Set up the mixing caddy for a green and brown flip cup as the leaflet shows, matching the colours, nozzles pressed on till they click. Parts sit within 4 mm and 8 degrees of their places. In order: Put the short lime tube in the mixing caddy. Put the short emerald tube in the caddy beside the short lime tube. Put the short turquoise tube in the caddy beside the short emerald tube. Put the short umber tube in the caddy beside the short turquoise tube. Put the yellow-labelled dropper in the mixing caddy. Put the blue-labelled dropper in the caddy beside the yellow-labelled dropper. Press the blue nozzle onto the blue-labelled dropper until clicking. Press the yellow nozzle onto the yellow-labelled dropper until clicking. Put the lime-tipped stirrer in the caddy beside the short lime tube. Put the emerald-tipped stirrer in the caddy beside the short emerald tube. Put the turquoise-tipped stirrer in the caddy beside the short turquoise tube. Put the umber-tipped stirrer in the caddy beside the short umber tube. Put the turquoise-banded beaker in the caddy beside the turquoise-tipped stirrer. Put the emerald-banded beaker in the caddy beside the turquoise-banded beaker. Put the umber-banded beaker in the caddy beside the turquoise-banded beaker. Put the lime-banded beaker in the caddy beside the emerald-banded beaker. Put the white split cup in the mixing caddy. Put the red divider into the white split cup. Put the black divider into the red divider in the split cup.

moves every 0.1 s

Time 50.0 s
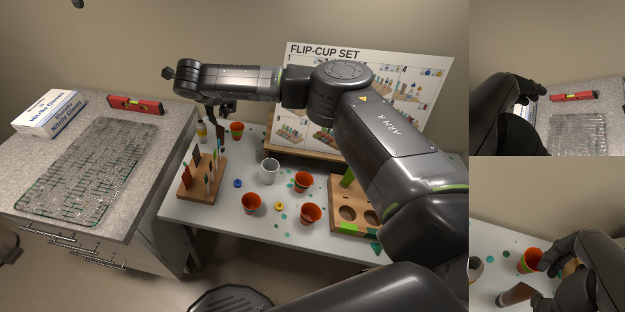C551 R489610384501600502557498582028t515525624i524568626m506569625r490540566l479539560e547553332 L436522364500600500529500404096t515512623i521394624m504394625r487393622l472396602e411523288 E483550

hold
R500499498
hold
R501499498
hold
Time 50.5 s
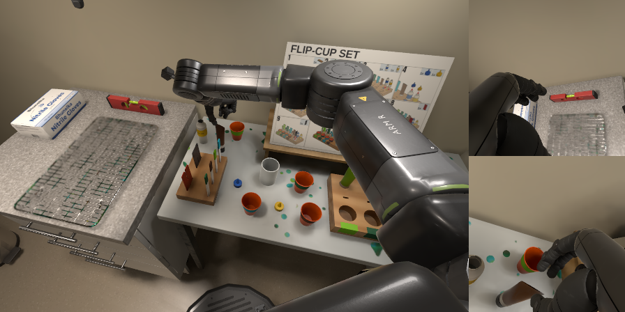C551 R489611384501600502557498582028t515525624i524568626m506569625r490540566l479539560e547553332 L436522364500600500529500404096t515512623i521394624m504394625r487393622l472396602e411523288 E483550

hold
hold
R501507499499500500500
R501515499
R501524499
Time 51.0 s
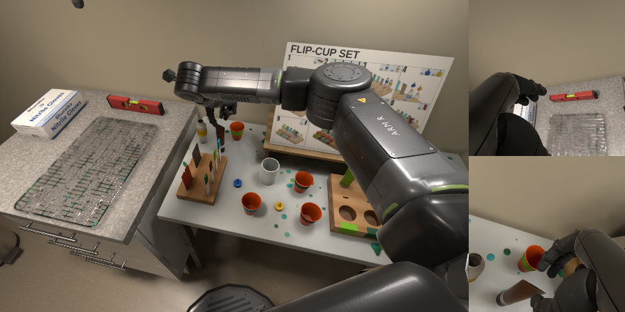C551 R489613384501600501557498582028t515525624i524568626m506569625r490540566l479539560e547555332 L436522364500600500529500404096t515512623i521394624m504394625r487393622l472396602e411523288 E483550

R501525499
R501523499e497510498
R501519499
R500510499
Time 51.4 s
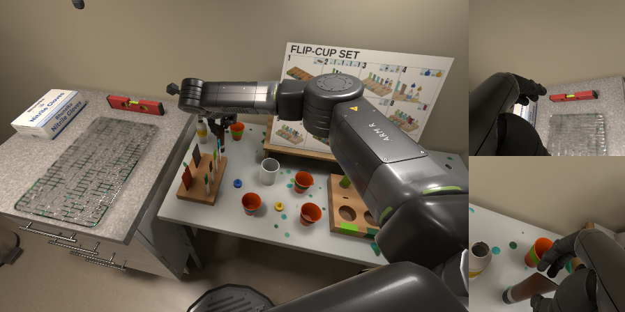C551 R489622384501600501557498582028t515525624i524568626m506569625r490540566l479539560e546559331 L436523364500600500529500404096t515512623i521394624m504394625r487393622l472396602e411523288 E483550

hold
R500499499
Rt500502500i500496500m500497500
Rt500505500i500494500m500495500
